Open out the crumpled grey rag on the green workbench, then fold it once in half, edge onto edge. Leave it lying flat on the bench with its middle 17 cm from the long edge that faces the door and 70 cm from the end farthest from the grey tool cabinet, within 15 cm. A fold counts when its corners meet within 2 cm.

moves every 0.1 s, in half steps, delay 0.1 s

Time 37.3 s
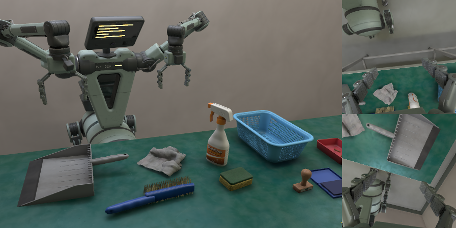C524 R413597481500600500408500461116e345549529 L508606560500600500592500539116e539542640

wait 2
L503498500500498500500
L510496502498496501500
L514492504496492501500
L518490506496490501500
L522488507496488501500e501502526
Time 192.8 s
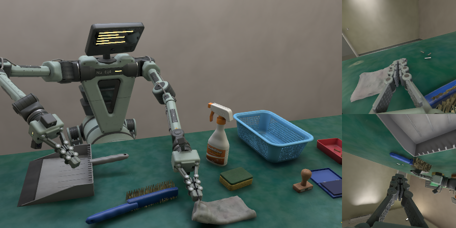C524 R436619423571547447560499580000e337583520 L524639414519519404402500481002e498613556

L501518502503502500500
L500516503
L501510502
L501508502501500502500
hold
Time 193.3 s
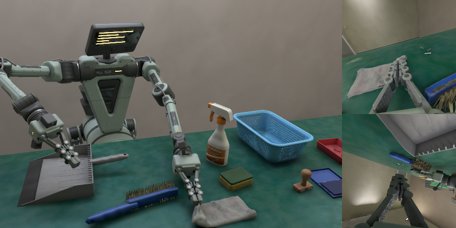C524 R436619423571547447560499580000e337583520 L524642415518520404402500482002e497615556

hold
L500500500
hold
hold
L500500500500500500527
hold
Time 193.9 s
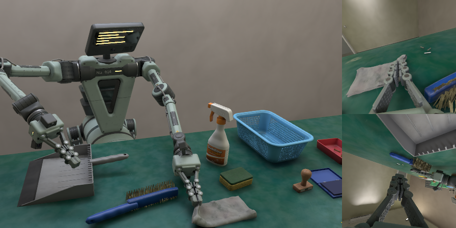C524 R436619423571547447560499580000e337583520 L524643415518521404402500482002e497614556

hold
hold
hold
hold
hold
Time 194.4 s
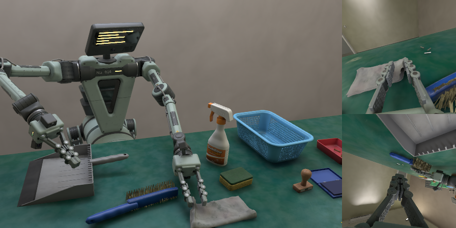C524 R436619423571547447560499580000e337583520 L524643415518521404402500482029e497614556

L500498500
L500490503
L501480504
L501472504
L500472506
L501468507e530470511
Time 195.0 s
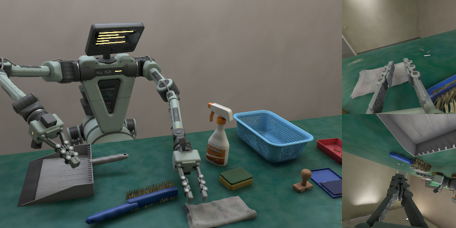C524 R436619423571547447560499580000e337583520 L524637416518521404402500482029e503608558

Re500500500 L500464513503498500500e534458516
L498462520506496500500
L501460528507494502500
L503458534510492502500
L503458534510492502500e529442525
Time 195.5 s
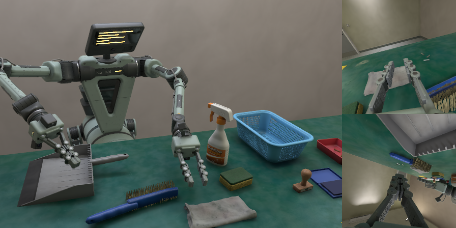C524 R436619423571547447560499580000e337583520 L524628421521525405402500478029e511596562

L500462531510492502500e528460526
L501474526507494502500e522474520
L500480516504496502500e513484512
L500492506
hold
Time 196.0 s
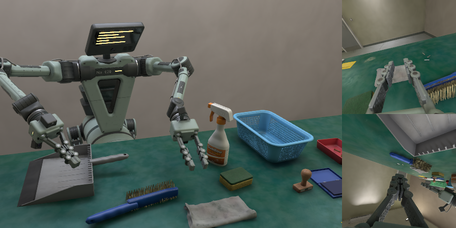C524 R436619423571547447560499580000e337583520 L524619428526531409404500472029e517586567

hold
L500500500
R502500499 L500498503500500500503
R501506489501506502500 L497494508502500499500
R502512477504510505500 L491486518503500500516
R505518459508518506500 L483478536507500502500
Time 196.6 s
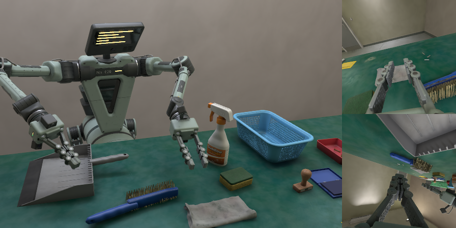C524 R436619422570548446561499579000e338582520 L524619429526531409404500472032e518585568

R505526444511526509500 L476470549510498502518
R505528435510530512500 L473466555511498504500
R504530431512530511500e588506477 L471466556511500504520
R505532435511528509500e584530476 L471466559511500504500
R503538442508526509500e583536480 L471468556511498504510
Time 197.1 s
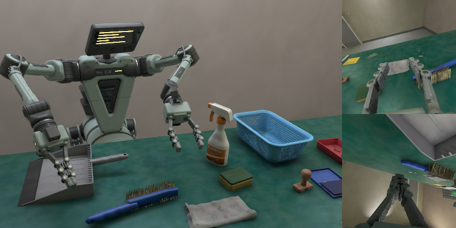C524 R437626407552559438577498563000e357579514 L517611442526539412404500471063e524573577

R506538455505518506500 L472470553511498504500
R508538469503510503500 L471472549510498502503e501458528
R506542479 L472472547510498502500
R505540485498502501500 L472474547510498502503
R507540486 L472478545508498503500
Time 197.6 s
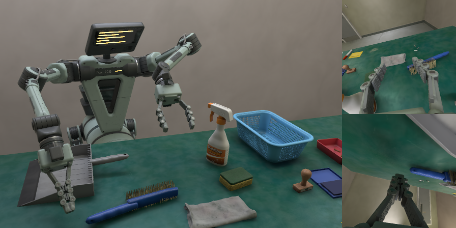C524 R439638396540564435585499552000e376591510 L509602458527548416405500470078e526560587

R507536486 L474478540508500503500
R505528490 L481484530507500502500
R502516493 L490490519
R502508496 L495496510
hold
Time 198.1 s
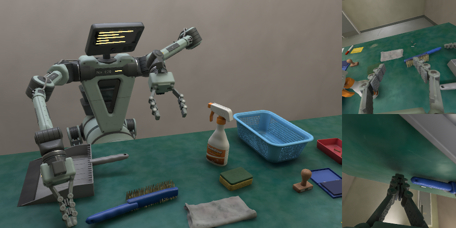C524 R440645393540564435585500552000e380597510 L504597466526553419405500469080e526556591

L499500498501500502500
hold
hold
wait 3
R500498500
hold
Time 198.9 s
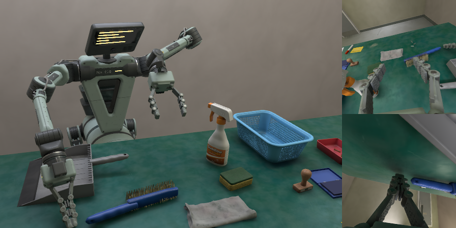C524 R440645393540564434586500552000e380597510 L504597466526553419405500469080e526556591

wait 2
R503500500
R508500503
R515502505
R521502509
R523502512
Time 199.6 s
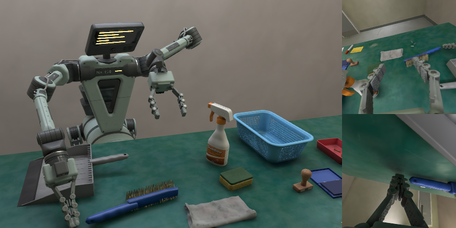C524 R443645394540564434586500552000e381597510 L504597466526553419405500469080e526556591

R522500513
R523500515
R526502518
R527502519
R526502518
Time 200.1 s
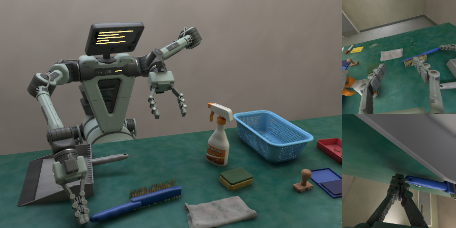C524 R448645398540564434586500552000e382593511 L504597466526553419405500469080e526556591

R526502518
R524502516e501496502 L500500500
R521502516e500498500
R519504516
R516502513
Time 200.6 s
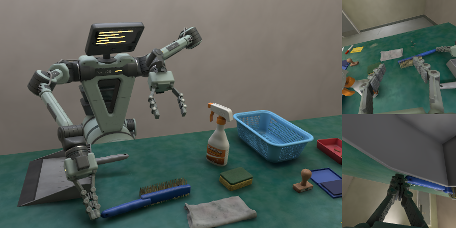C524 R455645402540564434586500552000e382591511 L503597466526553419405500469080e526556591

R511502507
R505502503
hold
hold
hold
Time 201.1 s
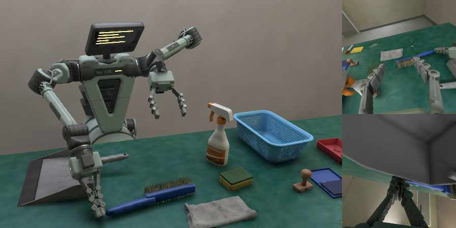C524 R456645403540564434586500552000e383590511 L503597466526553419405500469080e526556591

R498492501
R496484501
R490470501
R484458503500500500513
R482448513
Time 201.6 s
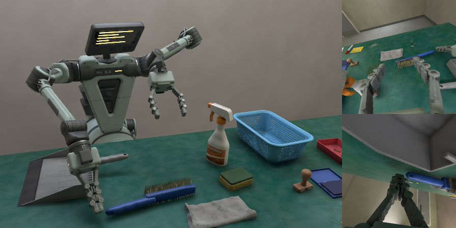C524 R455641404540564434586500552000e381588511 L504597466526553419405500469080e526556591

R478440521500500500522e456462506
R475436532e441462511
R472430545499500498540e432454516
R473426552e433448523
R473424555499500498536
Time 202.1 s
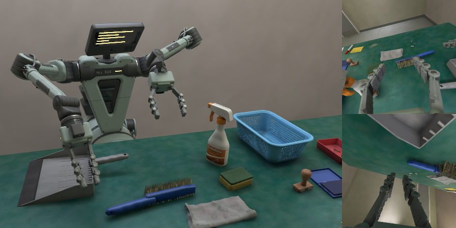C524 R448621414540563434586500552037e364573515 L504597466526553419405500469080e526556591

R473426557e437460528
R471426556500500500526e438474526
R472428553499500498500
R476434549499500498517
R481450537
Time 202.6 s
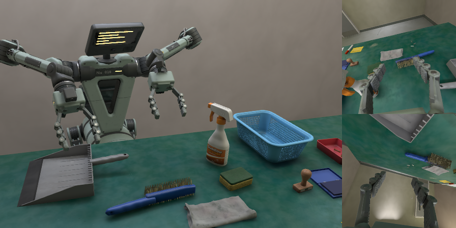C524 R440601429541561432586500551081e348564523 L504597466526553419405500469080e526556591

R488470523
R495488510
hold
R500500500
hold
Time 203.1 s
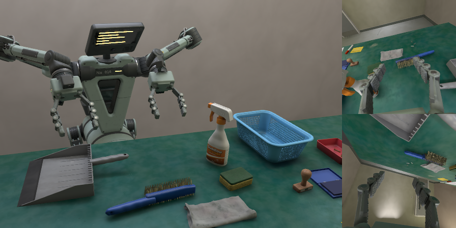C524 R438597432541561432586500551081e345563525 L504597466526553419405500469080e526556591

hold
R500500500
hold
hold
hold
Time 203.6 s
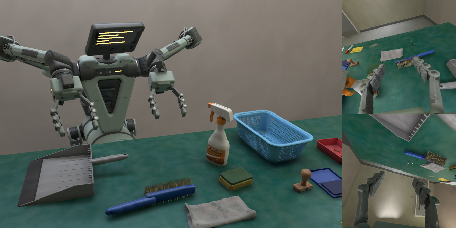C524 R438597432541561432586500552081e345563525 L504597466526553419405500469080e526556591

hold
hold
hold
hold
hold
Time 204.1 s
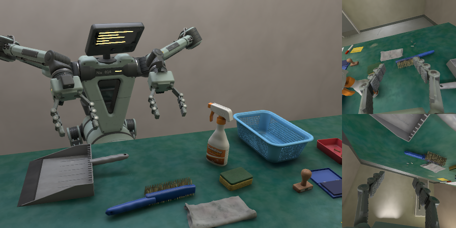C524 R438597432541561432586500552081e345563525 L504597466526553419405500469080e526556591

done
